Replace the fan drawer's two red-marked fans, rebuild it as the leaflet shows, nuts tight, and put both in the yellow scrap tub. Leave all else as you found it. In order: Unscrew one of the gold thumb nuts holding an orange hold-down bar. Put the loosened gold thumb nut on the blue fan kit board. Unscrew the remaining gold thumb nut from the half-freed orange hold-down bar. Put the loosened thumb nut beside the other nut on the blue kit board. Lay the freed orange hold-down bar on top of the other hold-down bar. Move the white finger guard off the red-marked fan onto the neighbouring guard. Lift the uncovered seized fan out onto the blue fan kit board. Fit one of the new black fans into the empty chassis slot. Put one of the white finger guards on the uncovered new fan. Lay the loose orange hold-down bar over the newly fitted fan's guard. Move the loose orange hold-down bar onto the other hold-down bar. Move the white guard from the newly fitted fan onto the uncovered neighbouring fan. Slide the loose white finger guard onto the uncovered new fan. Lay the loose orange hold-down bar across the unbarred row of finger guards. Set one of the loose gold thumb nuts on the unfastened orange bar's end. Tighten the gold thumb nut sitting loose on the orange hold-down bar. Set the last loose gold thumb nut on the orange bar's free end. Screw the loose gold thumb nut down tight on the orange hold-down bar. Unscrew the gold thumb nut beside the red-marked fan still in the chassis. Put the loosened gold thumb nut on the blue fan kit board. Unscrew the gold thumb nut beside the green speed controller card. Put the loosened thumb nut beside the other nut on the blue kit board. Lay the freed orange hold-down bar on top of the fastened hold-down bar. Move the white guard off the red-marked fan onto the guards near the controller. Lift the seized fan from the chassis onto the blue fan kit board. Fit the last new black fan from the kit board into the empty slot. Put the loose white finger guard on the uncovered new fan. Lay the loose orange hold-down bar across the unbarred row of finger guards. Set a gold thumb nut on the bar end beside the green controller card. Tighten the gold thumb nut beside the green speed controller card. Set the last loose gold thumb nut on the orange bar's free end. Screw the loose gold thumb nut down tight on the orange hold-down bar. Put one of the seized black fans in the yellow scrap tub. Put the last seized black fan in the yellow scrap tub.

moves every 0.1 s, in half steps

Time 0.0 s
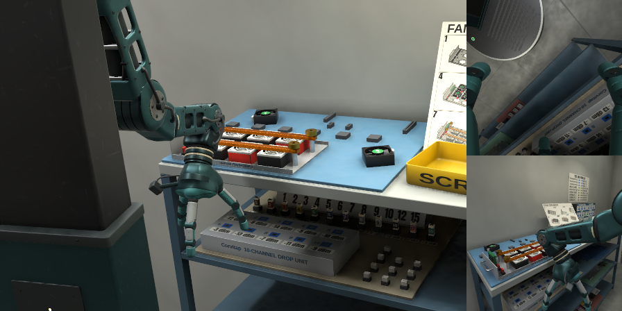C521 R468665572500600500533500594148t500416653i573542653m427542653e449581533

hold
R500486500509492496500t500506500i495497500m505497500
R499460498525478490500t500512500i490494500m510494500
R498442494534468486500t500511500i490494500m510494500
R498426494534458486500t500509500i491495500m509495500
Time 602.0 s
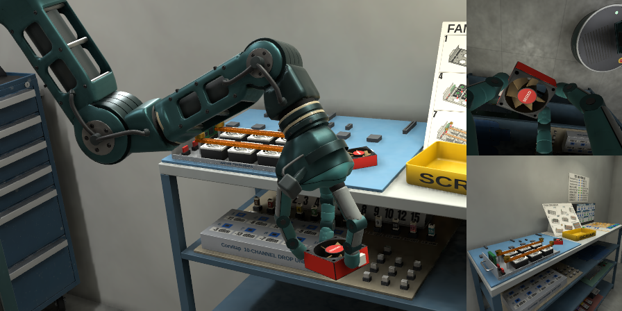C521 R516611447500600500443500582055t500442652i521512658m479512658e448575482

B500501495
R503500501 B507501501
B517501505
B529501506
B539501506
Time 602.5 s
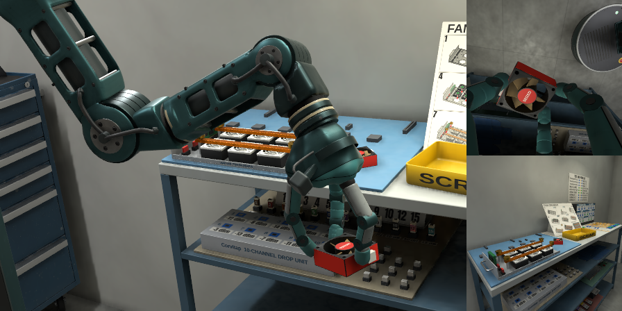C521 R522611448501600500442500581055t500442652i521512658m479512658e454575483

B548501508
B556501511
B562501513
R501500502 B567501515
B569501517
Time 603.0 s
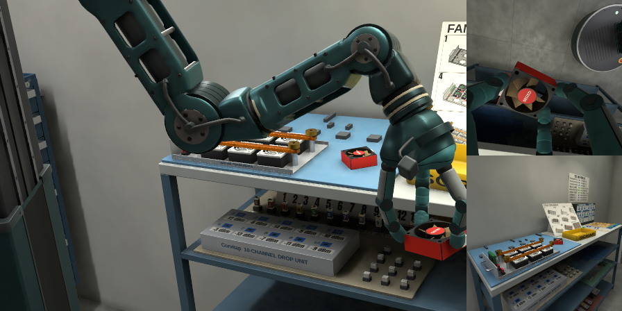C521 R555611453500600500438500578055t500442652i521512658m479512658e484575485

B569501517
B567501516
B564500516
B559500515
B553500514
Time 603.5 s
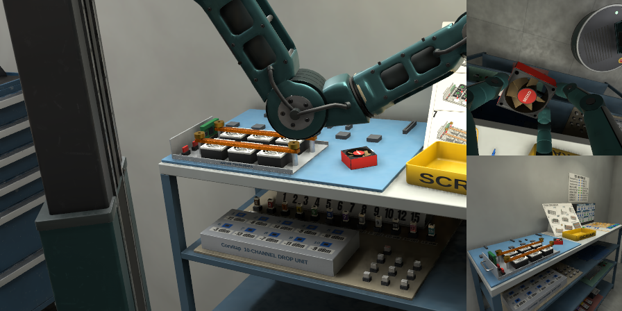C521 R593611462500600500433500574055t500442652i521512658m479512658e519575489

B544500513
B535500510
B524500507
B513500503
hold
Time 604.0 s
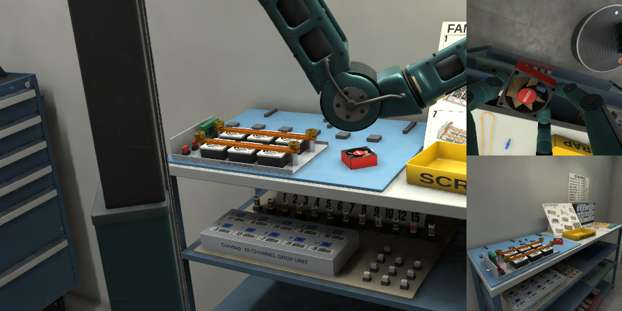C521 R611612468500600500431500572055t500442652i521512658m479512658e536575492

hold
hold
hold
hold
hold
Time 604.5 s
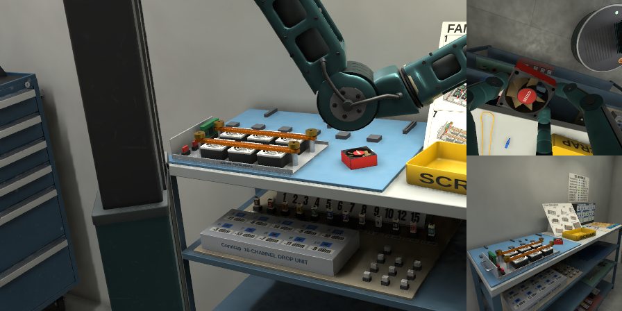C521 R610611468500600500431500572055t500442652i521512658m479512658e536575492

hold
hold
hold
R499498529500504500500
R501500559502508500500
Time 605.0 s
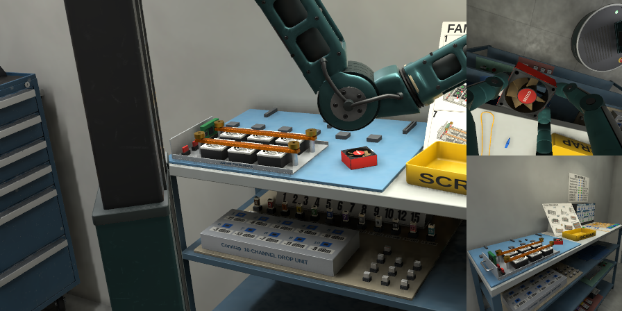C521 R610611470500600500432500573055t500442652i521512658m479512658e536575493

R502500587502512502500
R503500603502516502500
R503498609504516501500
R503500609504516501500
R503500609505516503500
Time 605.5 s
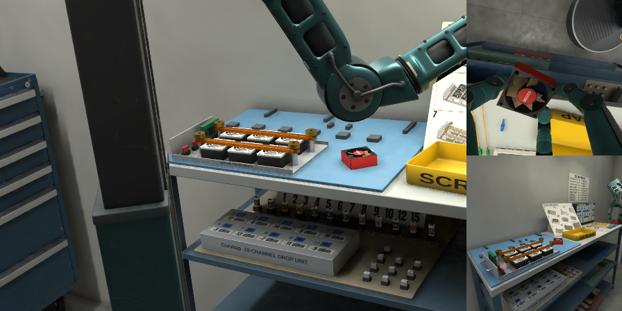C521 R610611496500600503442497581055t500442652i521512658m479512658e538575503

R503498609505516503500
R503500609504516501500
R503500609504516501500
R503500609505516503500
R503498609505516503500
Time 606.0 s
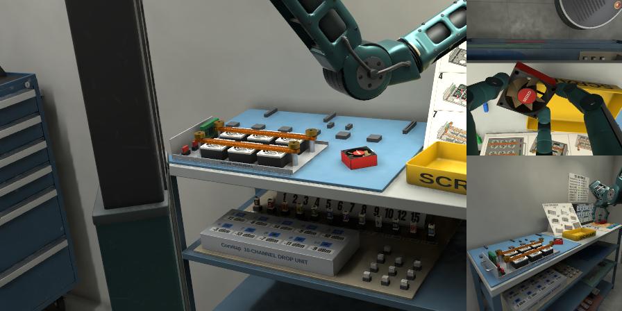C521 R611611525498600507454493589055t500442652i521512658m479512658e544570515

R502498607504516501500
R502502606504514501500
R501514593503512504500
R502526573503510504500
R500540545502508502500
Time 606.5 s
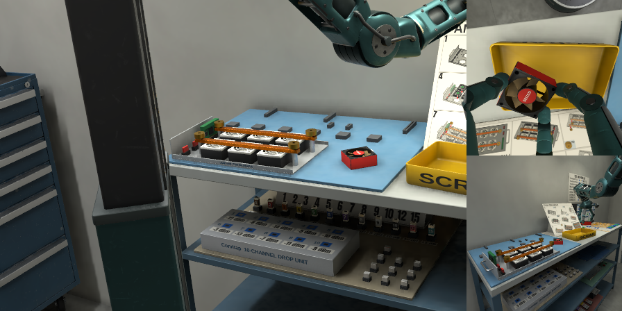C521 R611614550497600509466490594055t500442652i521512658m479512658e550561528

R501544518
R501530504
hold
hold
hold
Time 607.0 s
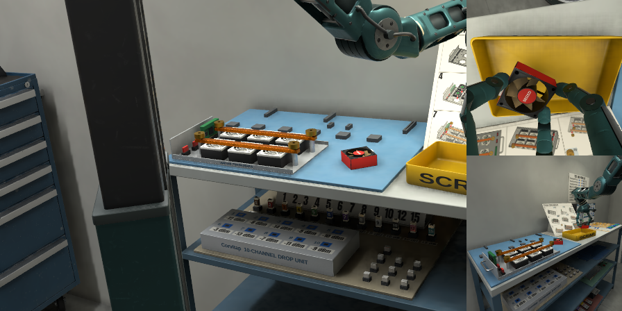C521 R612620553497599510467490594055t500442652i521512658m479512658e551559530

R500524500
R502550500
R502562498
R502558500
R500546500
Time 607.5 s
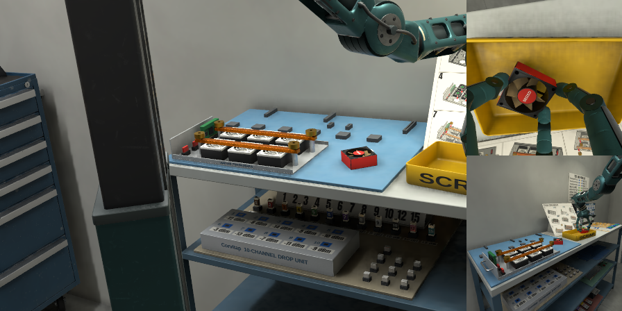C521 R612632553497599510468490594055t500442652i521512658m479512658e553557531

R500530500
R500514500
hold
hold
hold
Rt500488499i506503499m494503499
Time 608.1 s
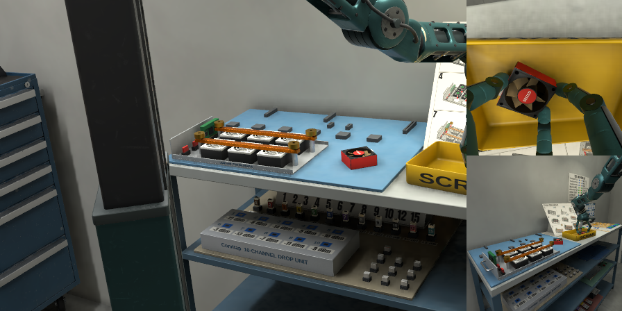C521 R612636553497599510467490594055t500442652i521512658m479512658e554555532

Rt500484498
Rt500481497
Rt500490499i506503499m494503499
Rt500503501i504503498m495503498
Rt500509502i504502498m495503498
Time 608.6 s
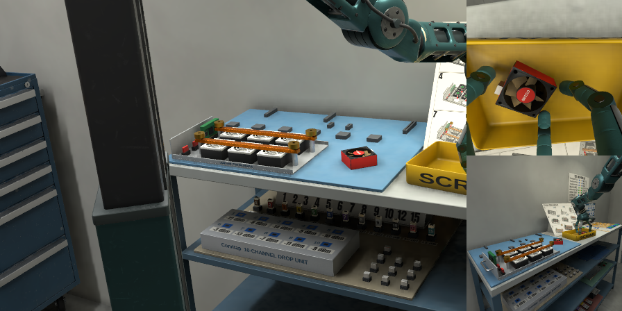C521 R612636553497599510467490594077t500425650i528516656m472516657e554555532

Rt500509502i502501498m497501498
Ri500500498m500500498
Rt500503501i499499498m502499498
Rm502499498
Rt500501500
Ri500500499
R500496500
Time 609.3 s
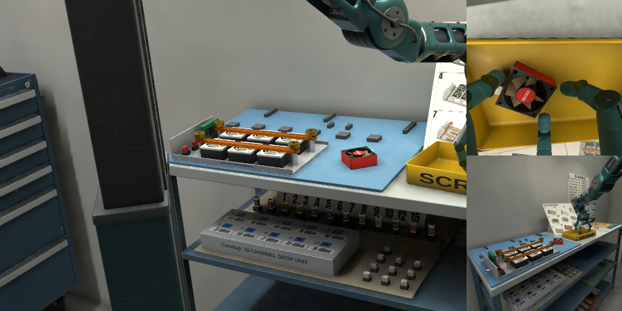C521 R612636553497599510467490594071t500435653i529516653m472516653e554555532

R500476500
R500454500
R500438498
R494436501500498500500
R472452515500484498500
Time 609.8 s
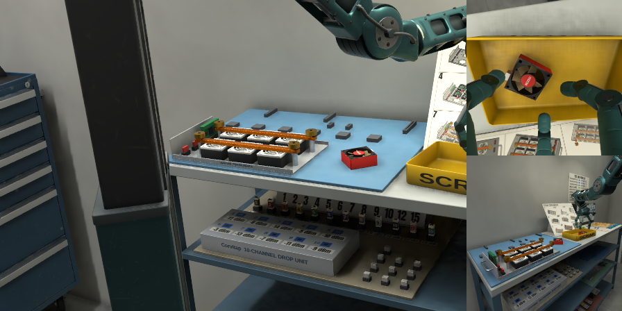C521 R612626553498599510467490594071t500435653i529517652m472516653e551559530

R445470533499466496500
R421488544497450496500
R410496552497442494500
R407502554497438494500
R407502554497440494500
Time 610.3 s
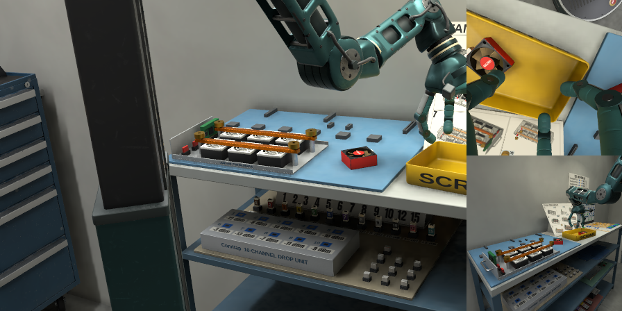C521 R592620564499600507430494571071t500435652i529517652m472516653e532571529

R408502552497440496500
R408500554497440496500
R407500554497440496500
R407500554498440498500
R406502552498440498500
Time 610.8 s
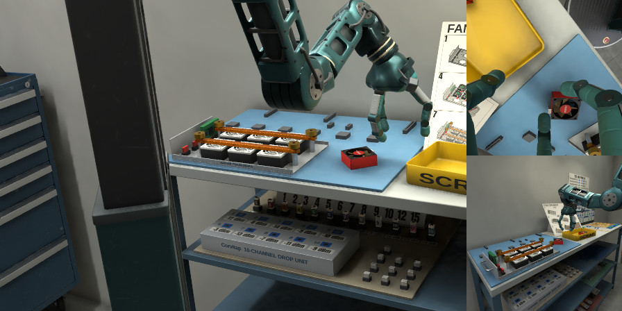C521 R568620578500600503403499524071t500435652i529517652m472516653e517578526

R410504552498440498500
R419512546498446498500
R434524539498456500500
R460538524498474500500
R482544512500488500500
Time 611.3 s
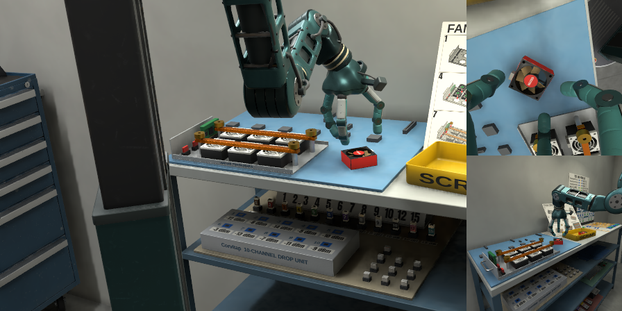C521 R549625589501600500402501482071t500435652i529517652m472516653e509579525

R494530503
hold
hold
hold
Rt500493500i497498500m503498500
hold
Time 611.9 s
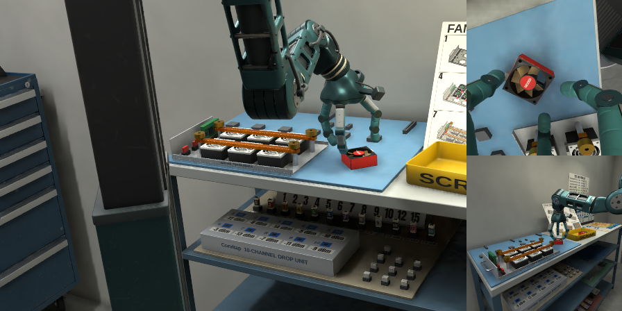C521 R548629589501600500402501480071t500434653i528516652m472516653e508580524

Rt500493500
hold
hold
hold
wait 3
R503514495500502502500
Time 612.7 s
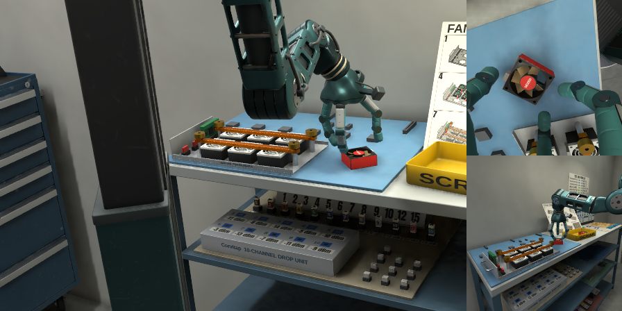C521 R548629589501600500402501480072t500427653i526515652m475515653e508580524

R505528493
R503534493498502502500
R502532498
R500520500
hold
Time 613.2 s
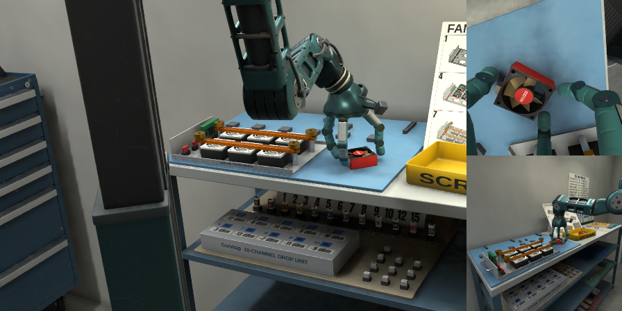C521 R549636588499600500402499482072t500427653i526515652m475515653e509580523

hold
R500500500
Rt500513501i493496501m507496500
Rt500515501i494497501m506497501
Rt500514500i494497501m506497501
Rt500512499i494497501m506497501
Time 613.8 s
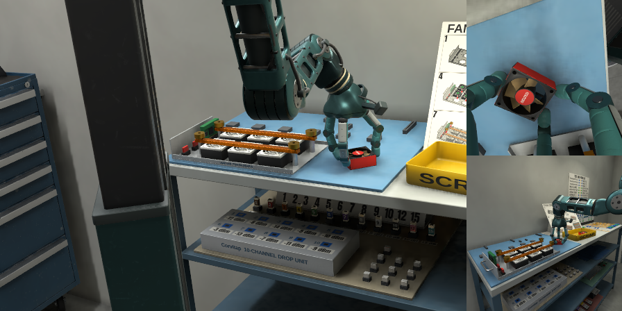C521 R549636588499600500402499481057t500438653i521512654m479512654e509580523

Rt500513499i494497501m506497501
Rt500516499
Rt500520498i494497500m506497500
Rt500523498i494497500m506496500
R500502500500500500500t500523498i493496500m507496500
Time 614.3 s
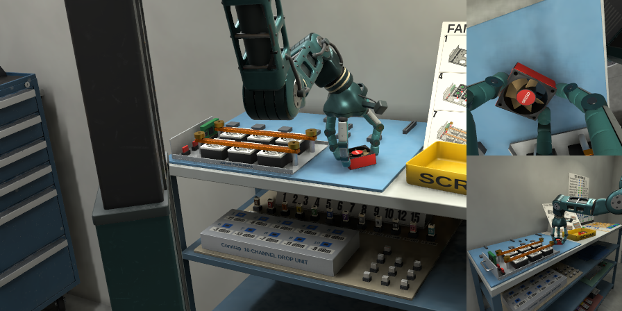C521 R549636588499600500402499481055t500441652i521512657m479512657e509580523

Rt500524498
hold
R500506500
hold
R500502500
R502482500
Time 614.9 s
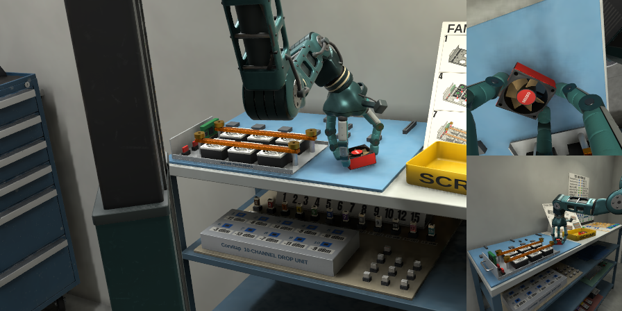C521 R549635588499600500402499481055t500441652i521512659m479512659e509580523

R506460497500502500500
R519446492500506500500
R533448483500512500500
R554458473500518500500
R571470464500524500500
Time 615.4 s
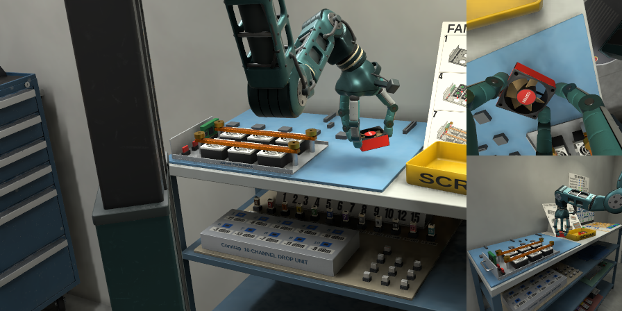C521 R558623584499600500400499492055t500441652i521512659m479512659e511579524

R586482459500528500500
R591492456500530498500
R593498454498532498500
R593500454498532500500
R593500456500532500500
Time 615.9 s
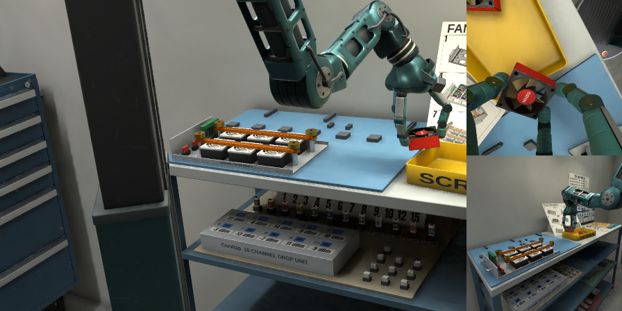C521 R582622572498600500402498520055t500441652i521512659m479512659e522576526

R589500456500530498500
R574498463500524498500
R556498473500518498500
R530500486500510498500
hold
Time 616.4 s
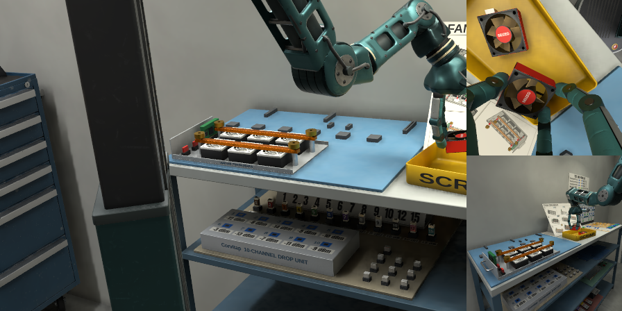C521 R597622565499600500407499536055t500441652i521512659m479512659e532572528

hold
R498498500
R500502500500500502500
R504520499504500511500
R508538499508498519500
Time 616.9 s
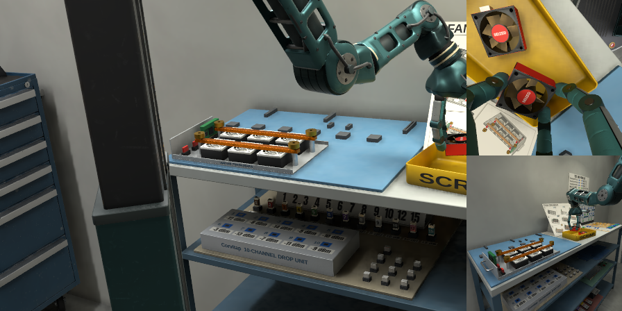C521 R597625565494600502407494536055t500441652i521512659m479512659e533572528

R508552499507498515500
R504554499
R498544500
R496530501
R498516500
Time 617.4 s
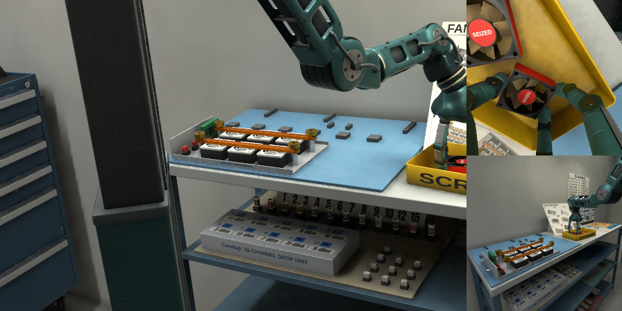C521 R597636565489599504407489535055t500441652i521512659m479512659e535570528

hold
hold
hold
Rt500490500i506503499m495503499
Rt500487499m494503499
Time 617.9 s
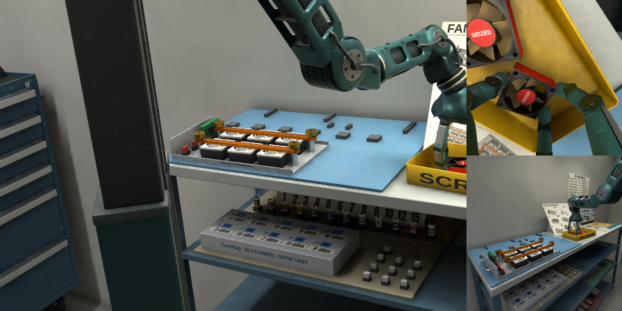C521 R597636565490599504407489535058t500438653i522513658m478512658e535570528

Rt500484498
Ri506503499m494503499
Rt500502501i506503499m494503499
Rt500507501i505503498m494503498
Rt500508501
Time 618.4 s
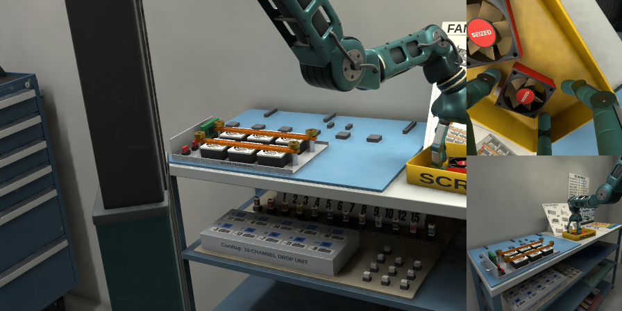C521 R597636565490599504407489535076t500431652i530518656m470517656e535570528

Ri501501498m499501498
Ri499500498m501500498
Ri498499498m502499498
Rt500501500i498499498m502499498
hold
R500496500
R500476500
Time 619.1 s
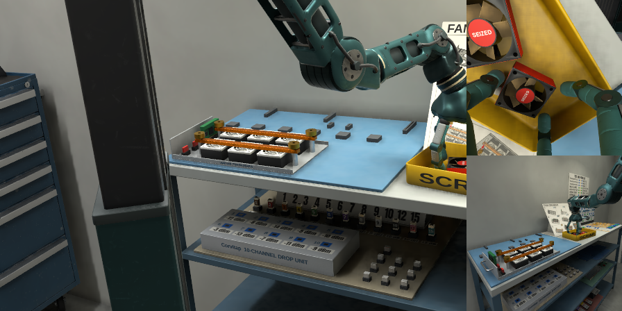C521 R597635565490599504407489535071t500435652i529516653m472516653e535570528

R500452500
R500436500
R500430500
R500428500
R500428500
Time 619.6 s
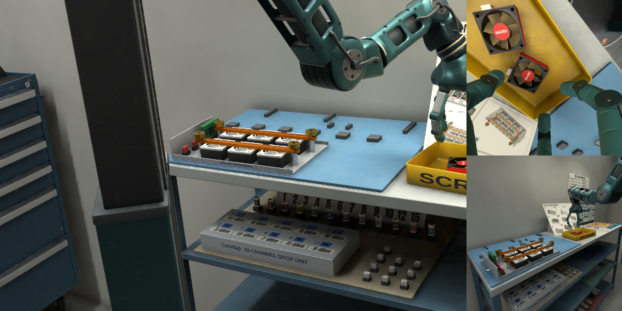C521 R597618565490599504407489535071t500435652i529516653m472516653e536570528

R498428498
R491430496500494500500
R477438486499486496500
R460450473499476494500
R437464457498462490500
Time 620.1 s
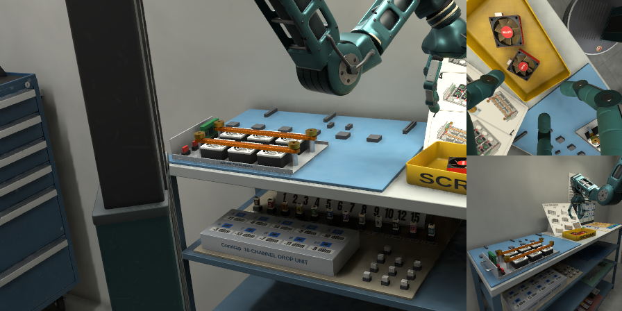C521 R591602561493600503403493523071t500435652i529516653m471516653e534572527

R423478449498452488500
R428490453496456491500
R446496461497466493500
R472500479497480496500
hold
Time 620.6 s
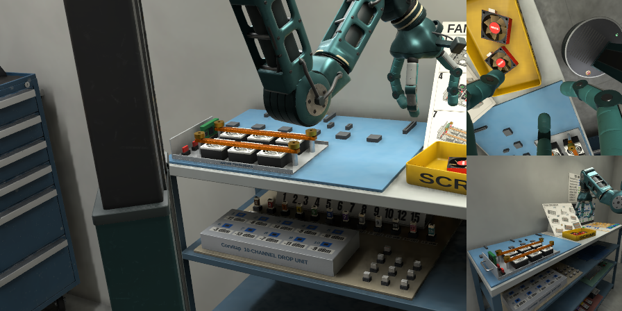C521 R577600552501600500400501493071t500435652i529516653m471516653e519580515

hold
hold
hold
hold
hold
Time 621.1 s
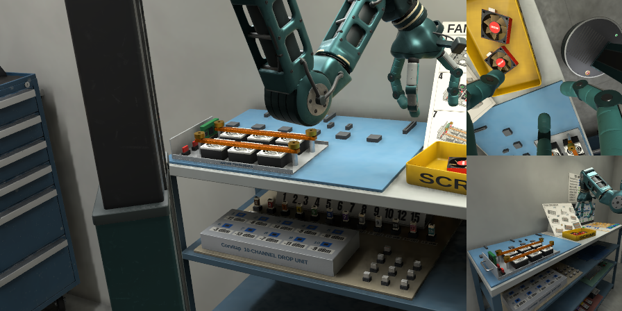C521 R578600552500600500400500493071t500435652i529516653m471516653e519580516

hold
hold
hold
hold
hold
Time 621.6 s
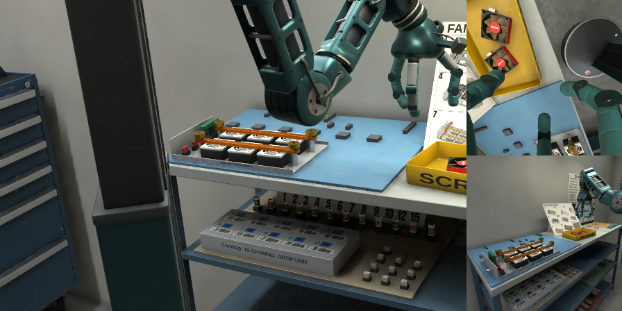C521 R578600552500600500400500493071t500435652i529516653m471516653e519580516

hold
hold
hold
hold
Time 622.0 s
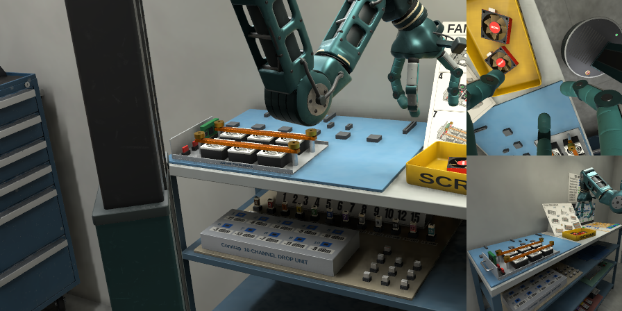C521 R578600552500600500400500493071t500435652i529516653m471516653e519580516

R498500500
done
